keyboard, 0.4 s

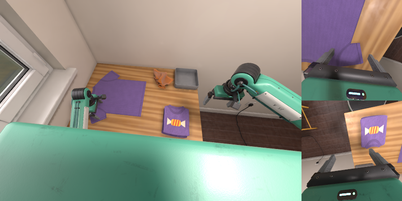R 339 532 288, 0 100 0, -99 0 10, 110. L -353 731 347, 6 100 5, 4 4 -100, 110. Base. Head 6 60. Camera 815, 0 87 50, 100 0 0

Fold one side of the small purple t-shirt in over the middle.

L> a41 f18 s35 k2 e6 j2
